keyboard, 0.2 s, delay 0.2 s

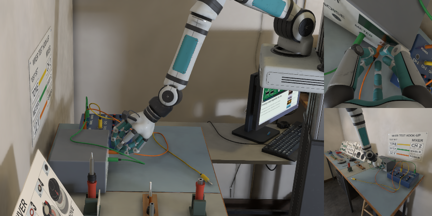R -107 787 1635, -65 76 -3, 19 20 96, 23, tips 0 -19 146, 18 -6 146, 11 16 146, -11 16 146, -19 -6 146. Camera 853, 2 36 93, 100 -5 0

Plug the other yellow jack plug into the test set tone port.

> d31 r10 s5 i3 q10 j1 z14
